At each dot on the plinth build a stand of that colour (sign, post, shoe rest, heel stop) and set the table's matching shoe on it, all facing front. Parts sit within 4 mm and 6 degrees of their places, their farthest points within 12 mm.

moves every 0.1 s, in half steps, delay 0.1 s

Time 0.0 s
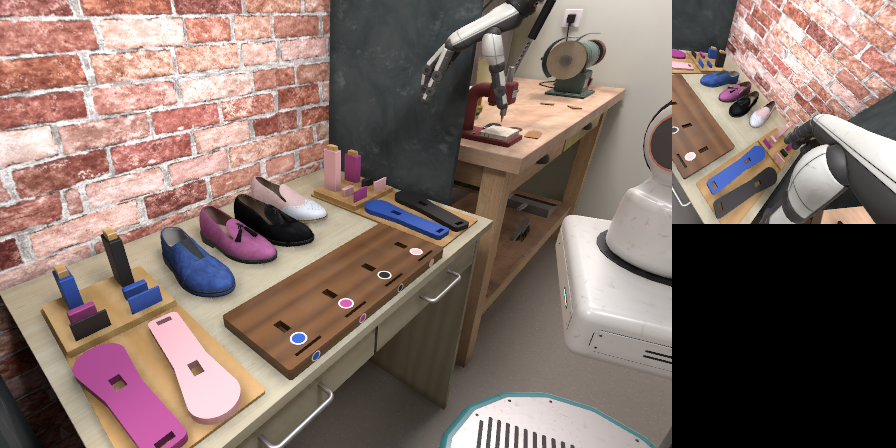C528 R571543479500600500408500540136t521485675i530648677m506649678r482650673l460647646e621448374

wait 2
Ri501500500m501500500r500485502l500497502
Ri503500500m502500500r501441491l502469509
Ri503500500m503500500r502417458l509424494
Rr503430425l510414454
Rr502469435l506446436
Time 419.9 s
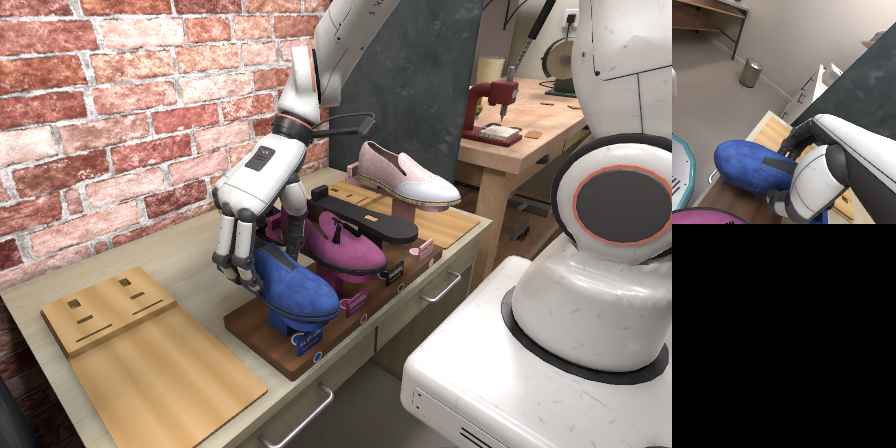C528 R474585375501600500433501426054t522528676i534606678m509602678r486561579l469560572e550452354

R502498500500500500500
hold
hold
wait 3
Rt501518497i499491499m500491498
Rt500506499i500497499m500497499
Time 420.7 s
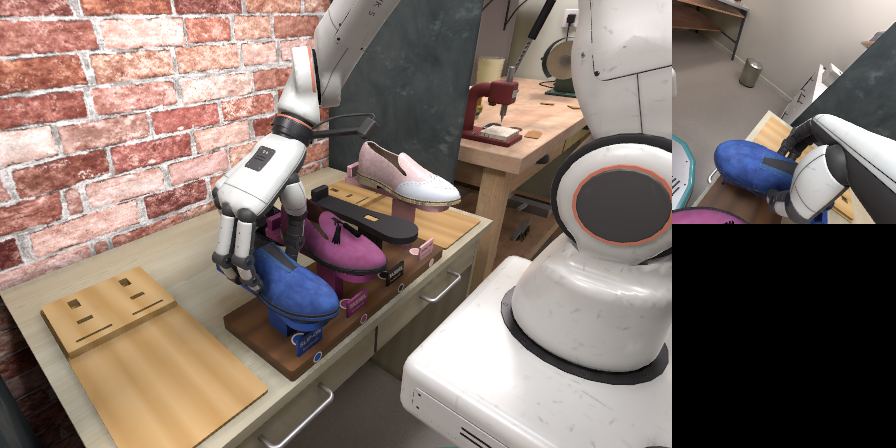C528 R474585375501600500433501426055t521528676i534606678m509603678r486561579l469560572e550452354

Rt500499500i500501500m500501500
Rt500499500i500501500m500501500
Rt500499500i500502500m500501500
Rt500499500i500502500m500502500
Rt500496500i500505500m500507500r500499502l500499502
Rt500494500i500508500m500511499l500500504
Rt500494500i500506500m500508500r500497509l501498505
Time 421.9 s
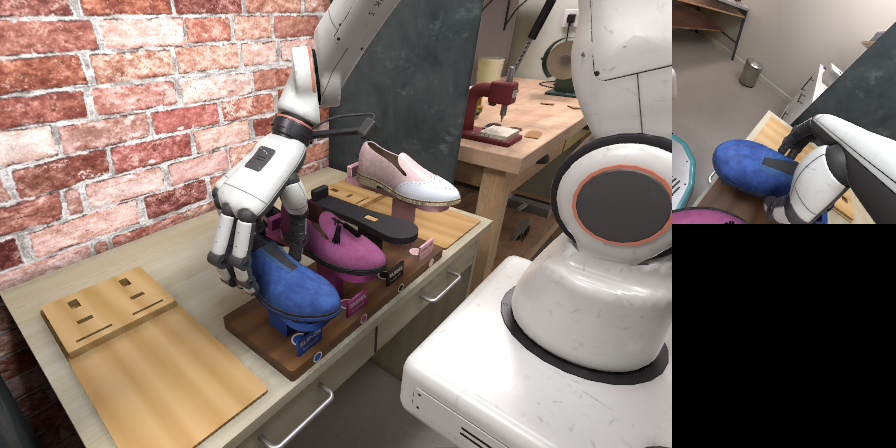C528 R474585375501600500433501426074t521519676i534614678m509614678r486556590l469557581e550452354

Rr500501502
Rr500501502l501499502
Rr500501502l501499501
R504500501l501499501
hold
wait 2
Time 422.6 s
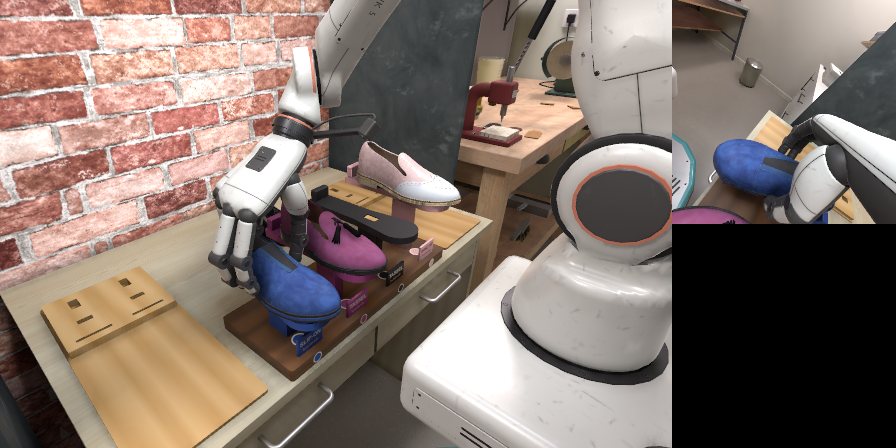C528 R474586375501600500433501426074t521519676i534614678m509614678r486557594l470556584e550452354

R500478498t500494500i500505500m500506500
R500458500i500506500
R498448512502498500500
R495450525502496498500
R486442554503494497500
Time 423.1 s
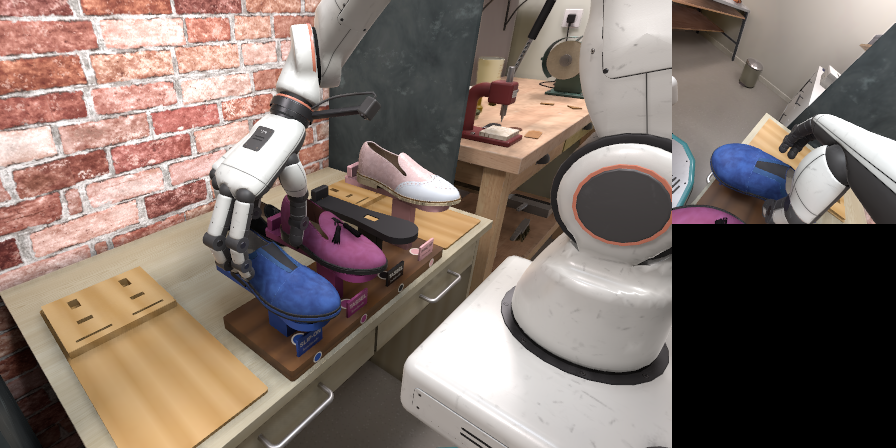C528 R474576378501600502434502425085t521513676i534620678m509620678r486557594l470556584e554451351

R479440581503492497500
R476450601503490497500
R477464610503490497500
R479486616501492496500
R481506621500492498500
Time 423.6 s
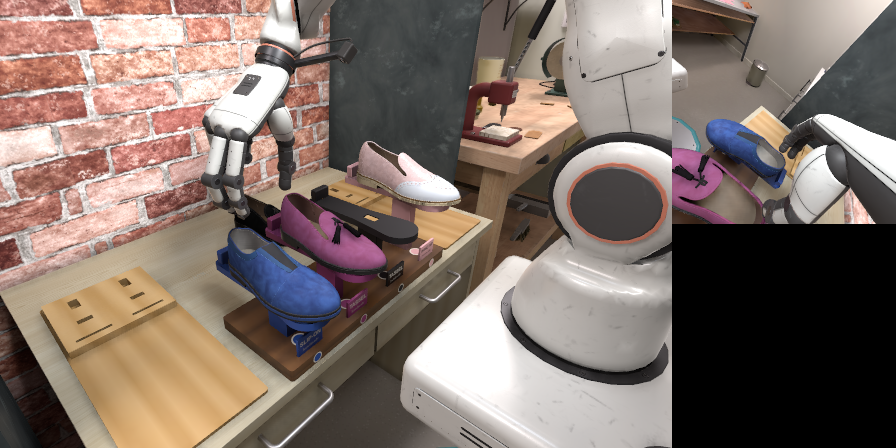C528 R468564405503600503441505420085t521513676i534620678m509620678r486557594l470556584e545456364

R481528621500490500500
R479540620500490502500
R479550618500492502500
R480556614499494504500
R481560606499494504500
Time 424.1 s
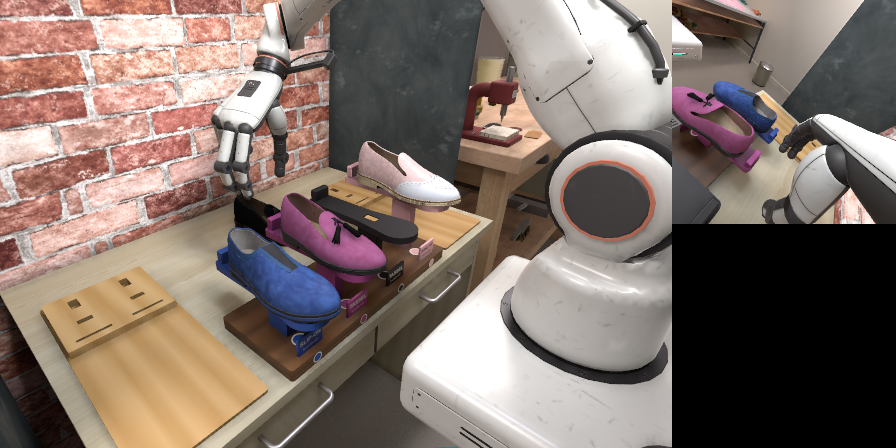C528 R462574437502600501447502415085t521513676i534620678m509620678r486557594l470556584e532476389

R485562601
R487558589502496502500
R491554580
R494546566
R497538554504498501500
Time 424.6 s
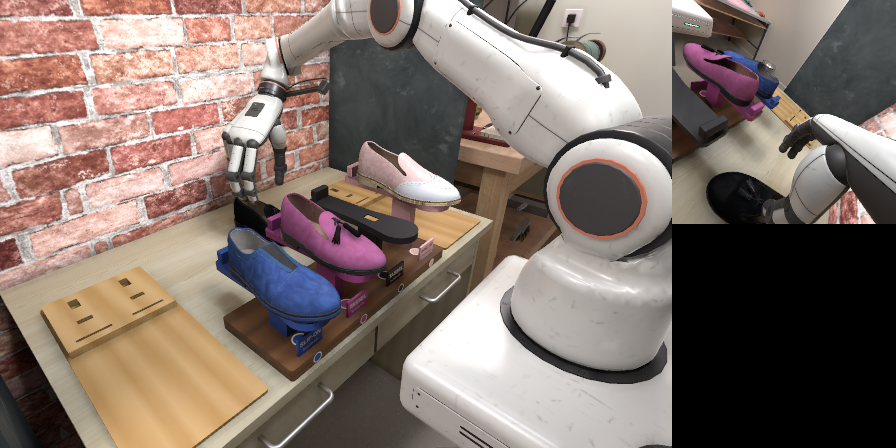C528 R459589460501600499450500414085t521513676i534620678m509620678r486557594l470556584e525505406

R498526536
R499514514
hold
hold
hold
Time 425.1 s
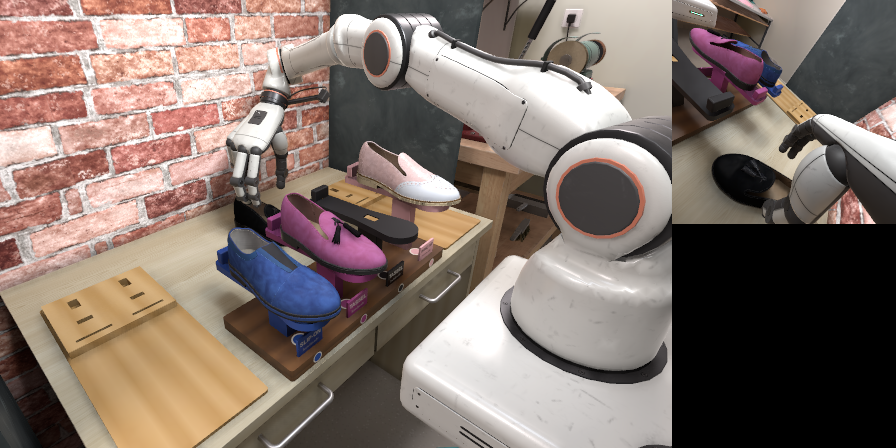C528 R459592465501600501450501413085t521513676i534620678m509620678r486557594l470556584e525514409

R500498500
R500500500
R500512498
R498528498
R498540498500502500500
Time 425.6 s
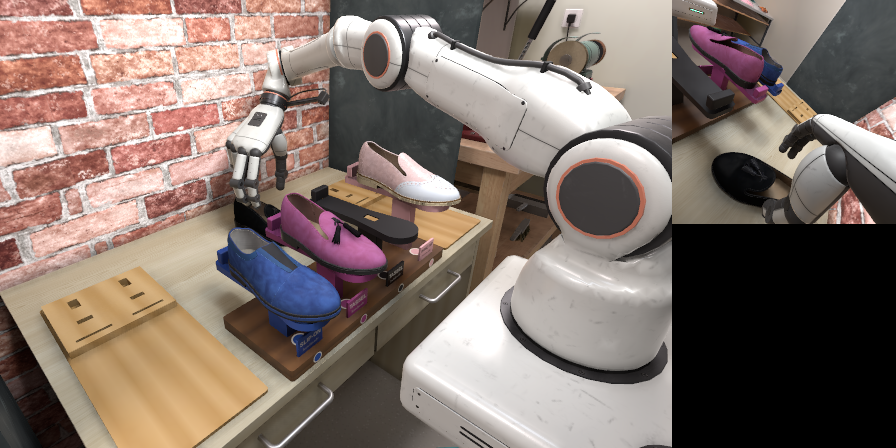C528 R458595465501600501450501413085t521513676i534620678m509620678r486557594l470556584e524515410

R498546498
R500546498
R500544498
R502536500
R502526498
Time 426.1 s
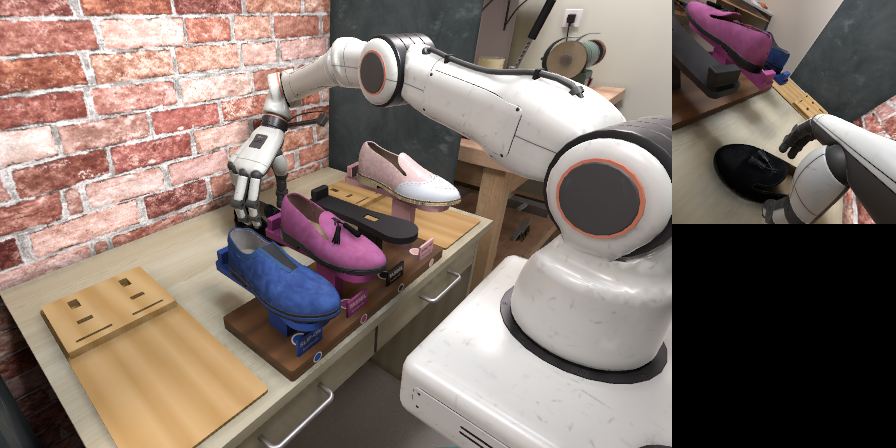C528 R458608465501600500450501414085t521513676i534620678m509620678r486557594l470556584e523522411

R502514498
hold
hold
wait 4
R500496498
hold
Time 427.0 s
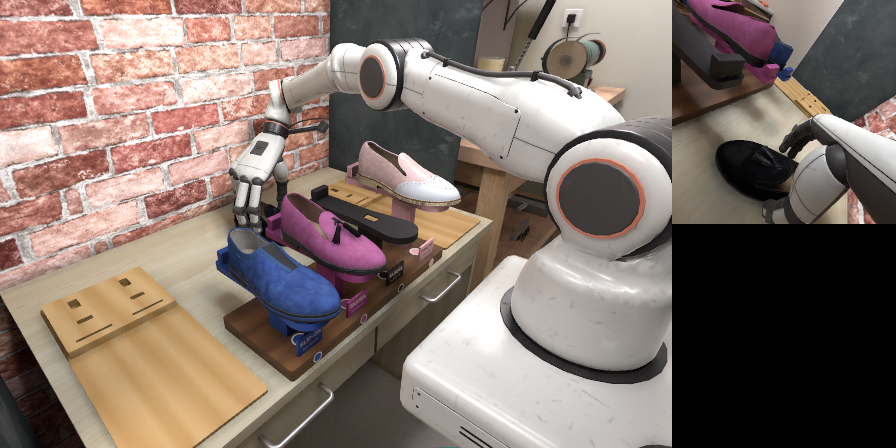C528 R458610465501600501450501414085t521513676i534620678m509620678r486557594l470556584e523522411

hold
hold
Rt500507500i500494500m500495500
hold
Ri500495500m500495500
Rt500504500i500495500m500495500
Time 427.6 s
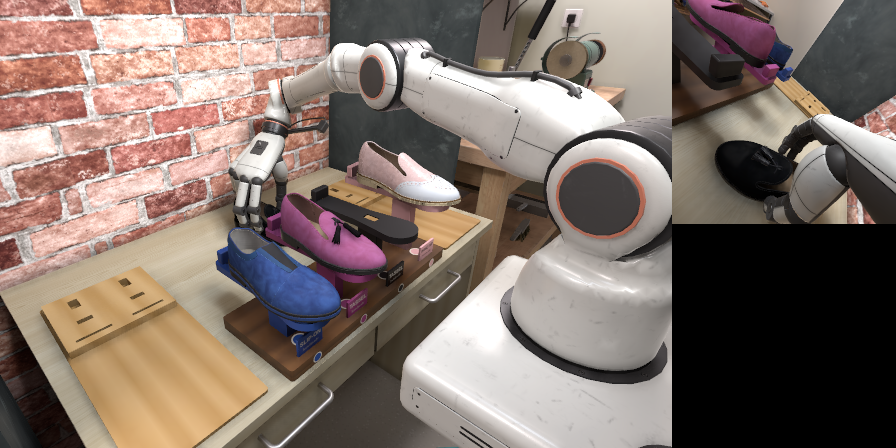C528 R458610465501600501450501414074t521519676i534615678m509615678r486557594l470556584e523522411

Rt500499500i500495500m500495500
Ri500495500m500495500
Ri500501500m500495500
Ri500501500m500495500
Rt500501500i500499500m500500501
Rt501510500i499494500m500497499r500500499l500500499
Rt501520498i499490499m500492498r500500496l500500496
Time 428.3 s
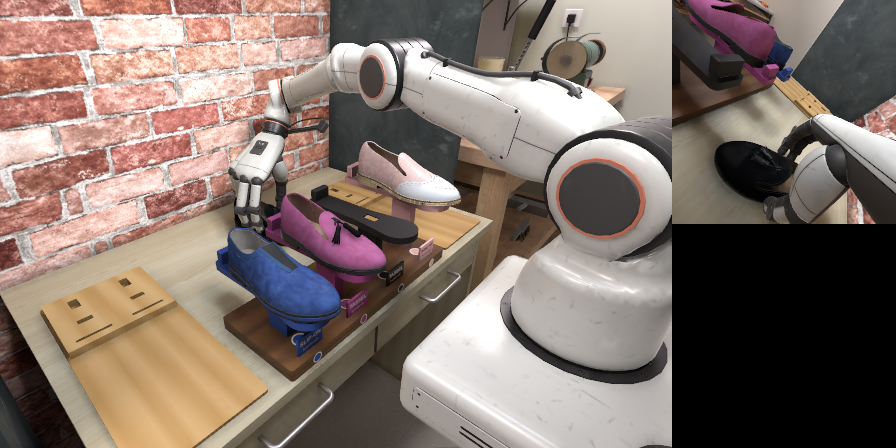C528 R458610465501600501450501414071t521518676i534612678m509609678r486557594l470556584e523522411

Rt502527496i499487498m500487496l501501496
Ri499487498r500500496l501501496
Rt502527495i499485498m499486496r500500496l501501496
Rt502527496r500500496
Rr500501496l500501497
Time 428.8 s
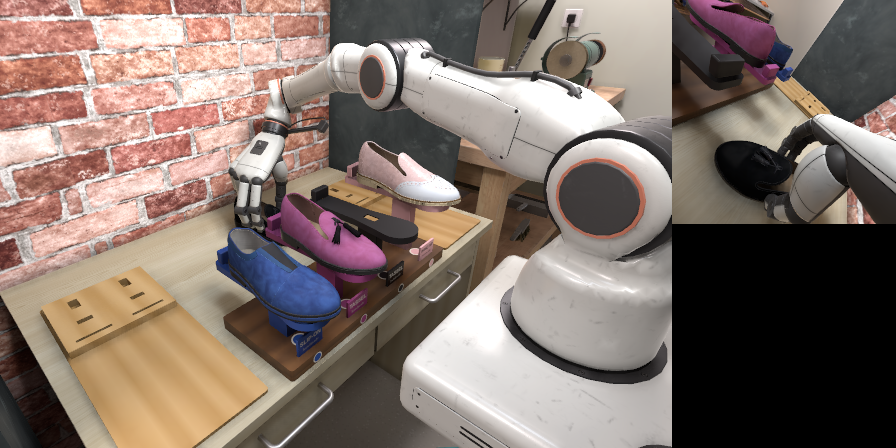C528 R458610465501600501450501414066t521521676i534610678m509608678r486557587l470557578e523522411

Rr500501496l500501497
R500488498
R500464498r499501497l500501497
R503428497
R505394497r499502498l500501498
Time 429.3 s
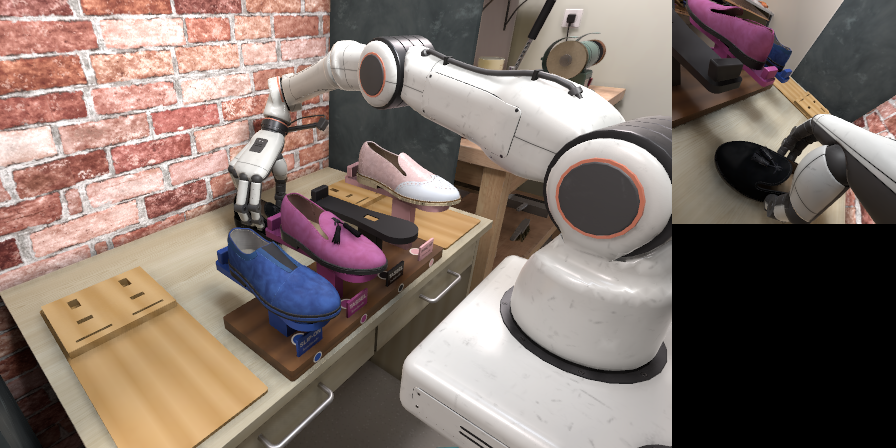C528 R458605465501600501450501414066t521521677i534610678m509607678r486558582l469559574e524517410

R508374493500502498500
R510366490500504498500
R518370483500504498500m500487497r500502498
R530386476498506498500
R542406464498508498500
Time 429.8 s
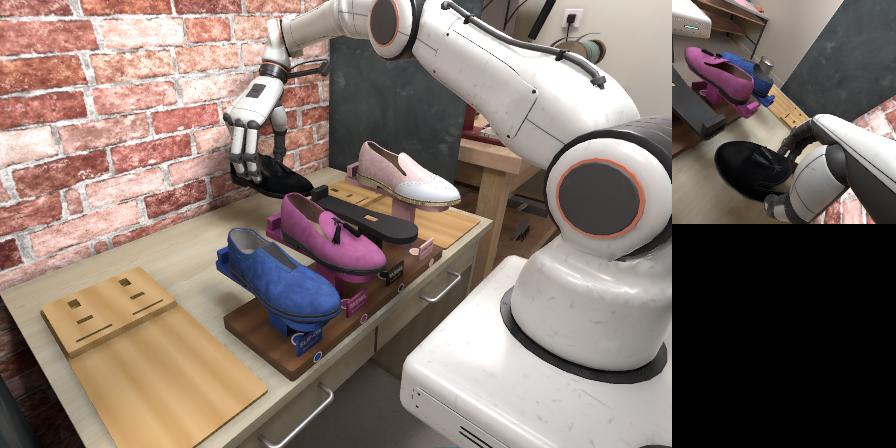C528 R461572462501600502447502415066t521521677i534610678m509607678r486560580l469559572e529496404

R554438456499508496500
R562460448499508496500
R574476440498508498500
R582482434498508500500
R591490427498508500500
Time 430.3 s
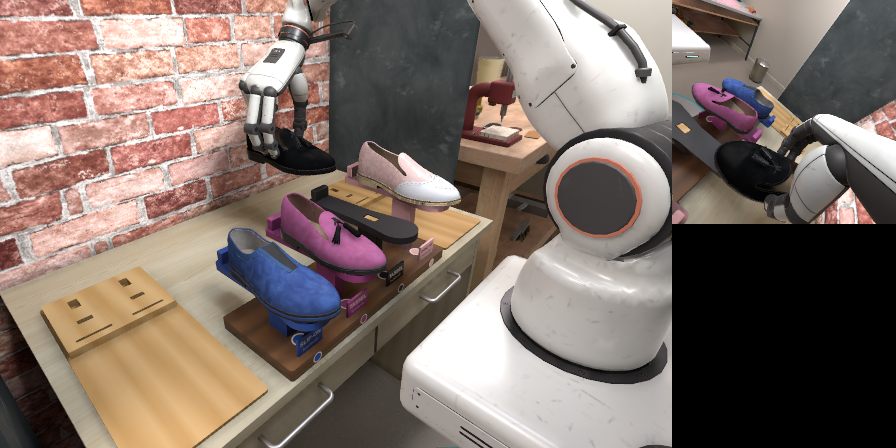C528 R477559449502600502441503419066t521521677i534610678m509607678r486561579l469559572e542470388

R601498419498508500500
R608506415496508499500
R609512413496508499500
R599526419496508499500
R584540432498508500500
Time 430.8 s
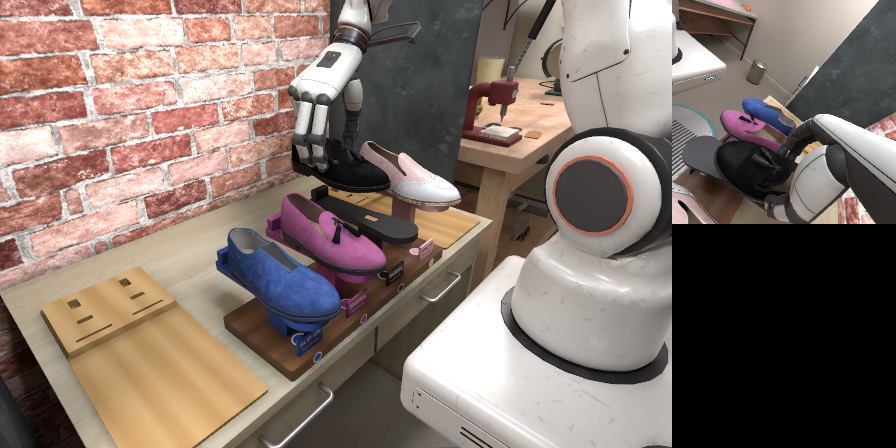C528 R503561427501600502435502424066t521521677i534610678m509607678r486561579l469559572e559454366

R564550450496506499500
R536550473496504499500
R516538491
R505518497
hold
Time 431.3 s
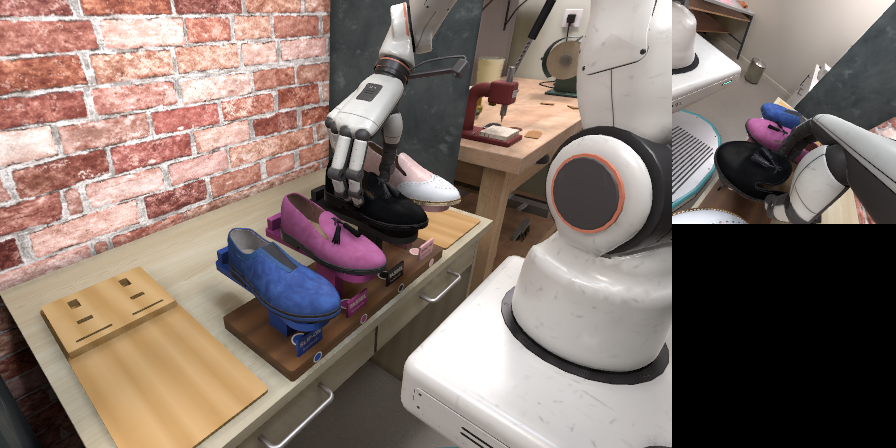C528 R515572418500600501432501427066t521521677i534610678m509607678r486561579l469559572e561453364

hold
R502498498
R500500500
R500504500
R498508502
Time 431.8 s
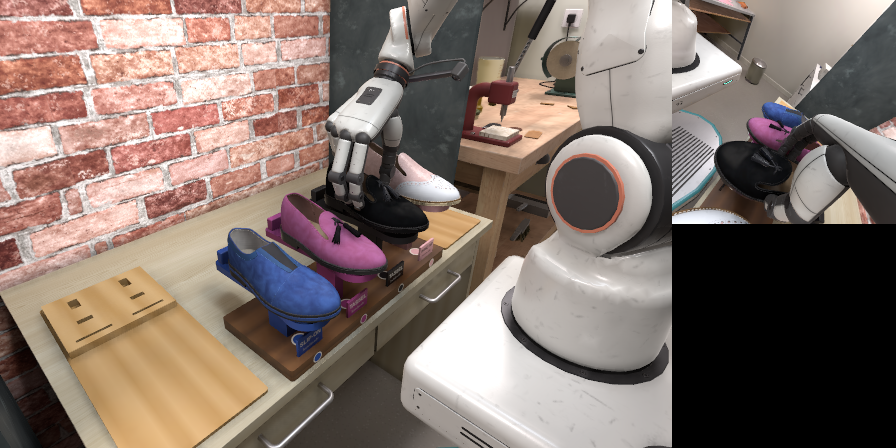C528 R515573418501600501432501427066t521521677i534610678m509607678r486561579l469559572e561453364

R498510502500502498500
R498508502
R500508500
R500508498502500502500
R502510498
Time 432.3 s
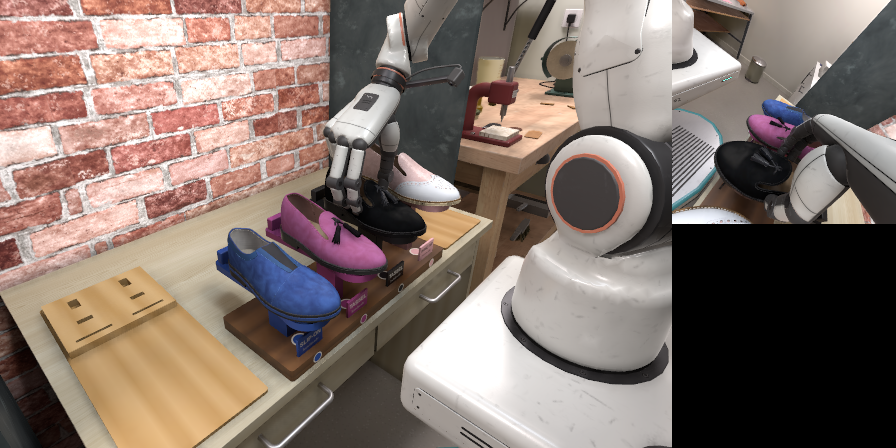C528 R514575419501600501431501427066t521521677i534610678m509607678r486561579l469559572e560453366

R502498498500500500500
hold
hold
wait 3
Rt501517498i499491499m500492498
R500500498502500502500t500503500i500499500m500499500
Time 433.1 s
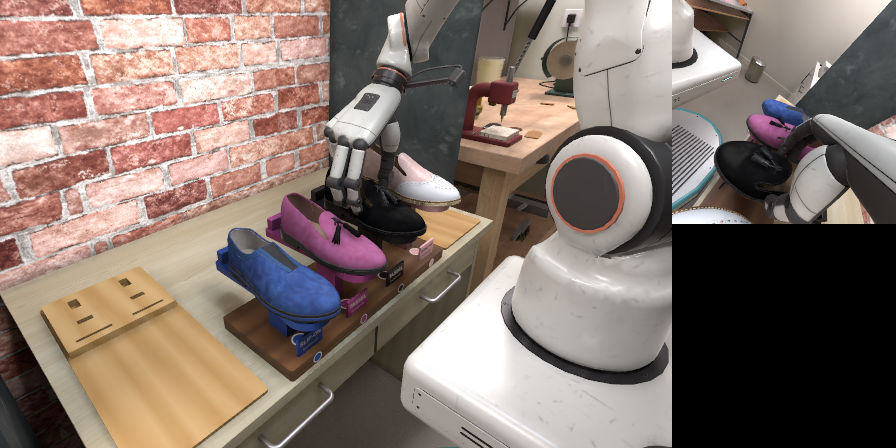C528 R514575419501600501431501427067t521521677i534610678m509607678r486561579l469559572e561453366

Rt500499500i500501500m500501500
Rt500499500i500502500m500502500
Rt500499500i500502500m500502500
Rt500498500i500503500m500502500
Rt500494500i500507500m500509500r500498503l501498503
Rt501493500m500509500r500499505l500498505
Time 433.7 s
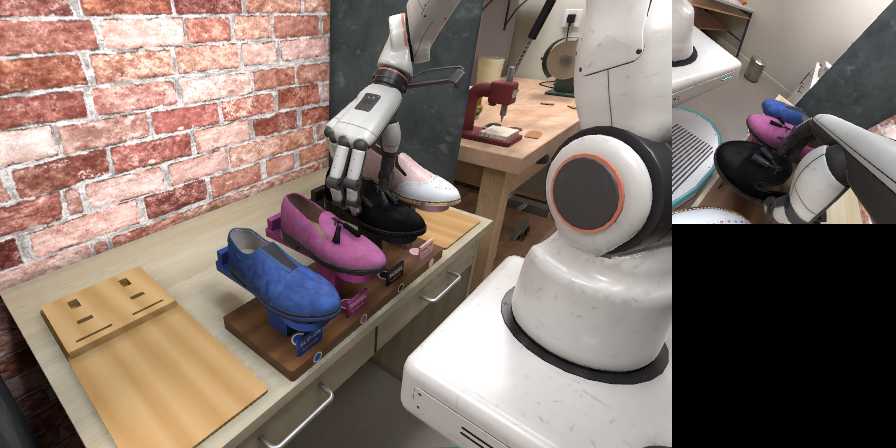C528 R514575419500600501431501427076t521516677i534615678m509612678r486560580l469559573e561453365

Rt500497500r500496507l501496506
Rr500498508l501498507
Rt500502500r500499506l501500505
Rr500500506l500501504
Rr500500503l500500503
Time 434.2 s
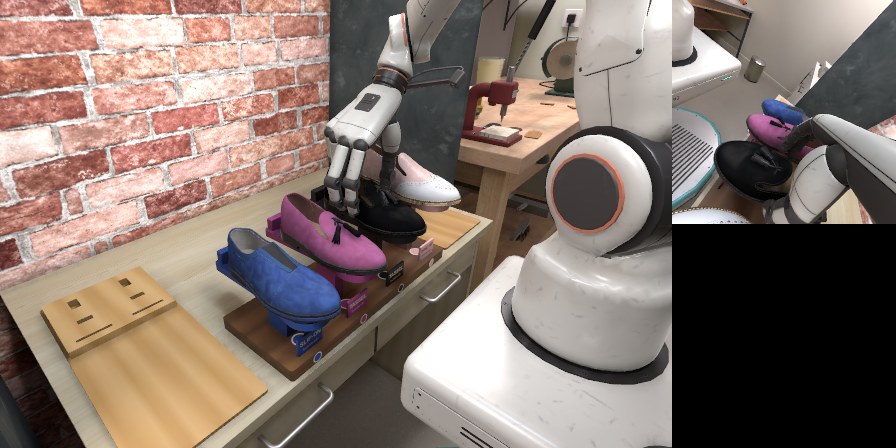C528 R514575419500600501431501427084t521513677i534619678m509619678r486557591l469556582e561453365

Rr500500503
hold
R502490500l501500501
R502472500
R500450500
